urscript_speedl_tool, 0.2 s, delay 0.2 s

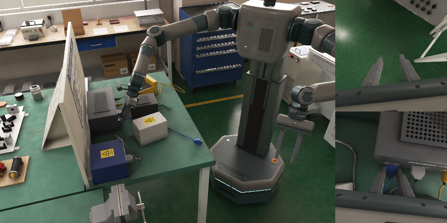R -297 922 1243, -42 90 -11, -25 0 97, 30. L 440 796 776, -21 91 -37, -87 0 50, 49. Base. Camera 968, -2 58 82, 100 4 0

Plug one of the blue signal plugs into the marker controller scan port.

speedl(in_tool([-0.015, -0.002, -0.005, 0.00, 0.00, 0.00]), a=5) # right
rq_move(255) # right
speedl(in_tool([0.000, 0.000, 0.000, 0.00, 0.00, 0.00]), a=5) # left
rq_move(158) # left
set_base([0.000, 0.000, 0.00])
